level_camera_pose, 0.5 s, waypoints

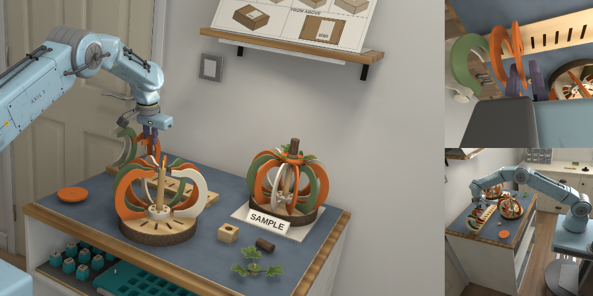R -171 454 1257, 8 99 14, 88 0 -47, 16. Base. Camera 610, 4 34 94, 99 -12 0
R457613564508599514588500453016 B500500500

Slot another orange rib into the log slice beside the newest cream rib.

R457613564508599515588499453000
